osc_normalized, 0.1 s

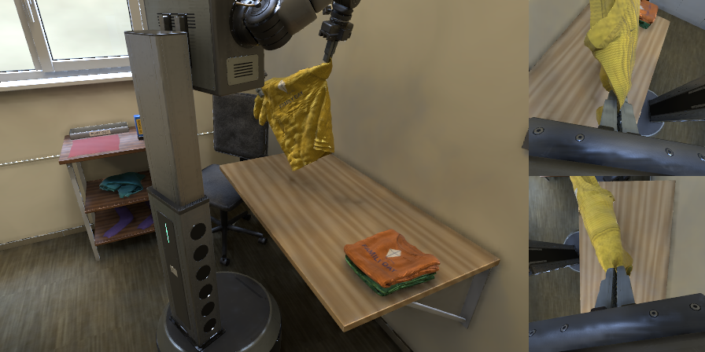R 436 -185 557, 4 31 -95, 99 -12 0, 4. L 407 116 387, -9 -69 -72, -99 13 0, 3. Base. Camera -594 -906 723, 62 64 -45, 71 -71 -1

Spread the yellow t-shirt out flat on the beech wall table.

[0.003, -0.010, -0.020, 0.027, 0.000, 0.017, 0.90, 0.014, 0.033, 0.072, 0.048, -0.007, 0.012, 1.00, 0.000, 0.000, 0.000]
